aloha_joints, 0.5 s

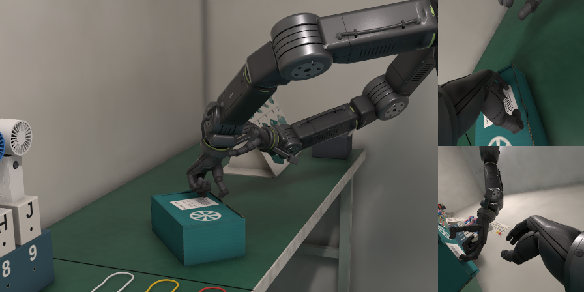R joints 31 25 -54 70 1 39 28, 573 -6 973, 58 73 -36, 6 41 91, 20, tips 13 23 104, 18 56 106, 4 55 105, -11 56 102, -23 58 91. L joints 84 26 -122 74 84 -31 22, 581 120 886, -17 11 -98, -81 55 20, 30, tips 13 -10 91, 13 -68 92, 5 -37 62, -8 -34 56, -18 -33 50. Torso joints 828. Base. Camera 166 1533 1369, 26 -93 -24, -96 -27 -1
[1.471, 0.454, -2.134, 1.290, 1.464, -0.539, 0.379, 0.37, 0.013, -0.010, 0.091, 0.013, -0.068, 0.092, 0.005, -0.037, 0.062, -0.008, -0.034, 0.056, -0.018, -0.033, 0.050, 0.543, 0.436, -0.944, 1.216, 0.011, 0.677, 0.489, 0.25, 0.013, 0.023, 0.104, 0.018, 0.056, 0.106, 0.004, 0.055, 0.105, -0.011, 0.056, 0.102, -0.023, 0.058, 0.091, 0.828, 0.000, 0.000, 0.000]

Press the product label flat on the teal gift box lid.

[1.486, 0.547, -2.102, 1.381, 1.057, -0.448, 0.774, 0.67, 0.014, 0.007, 0.104, 0.012, -0.087, 0.104, 0.005, -0.037, 0.062, -0.008, -0.034, 0.056, -0.018, -0.033, 0.050, 0.543, 0.436, -0.944, 1.216, 0.011, 0.677, 0.489, 0.25, 0.012, 0.023, 0.104, 0.018, 0.056, 0.106, 0.004, 0.055, 0.105, -0.011, 0.056, 0.102, -0.023, 0.058, 0.091, 0.828, 0.000, 0.000, 0.000]
